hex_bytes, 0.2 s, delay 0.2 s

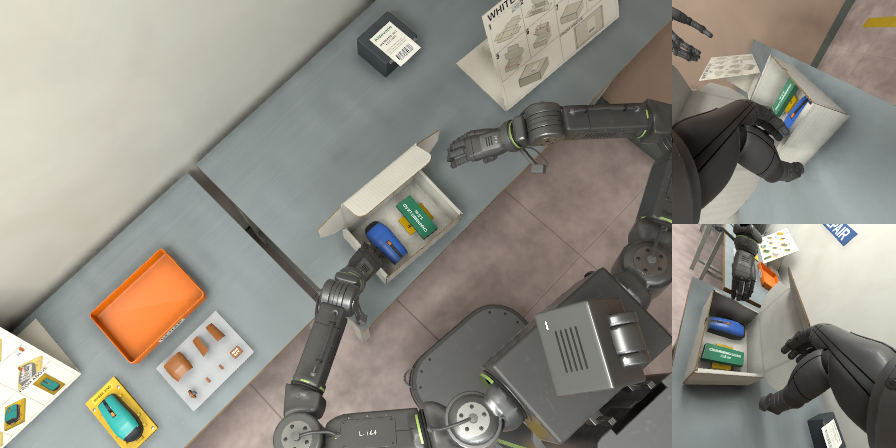R 209 1298 503, -16 98 8, -98 -15 -13, 62, tips 12 2 105, 17 77 105, 3 77 106, -11 77 102, -23 79 90. L -31 1442 306, -21 94 28, -77 2 -64, 40, tips 13 -13 104, 18 -65 105, 4 -66 105, -10 -67 102, -23 -68 92. Base. Camera 1540, -6 96 27, 100 7 0

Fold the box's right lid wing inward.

7547F08917146875203A28008008008008008008008008008008008008008008008008008008008008006DB800800800800800800800800800800800800800800800800800800
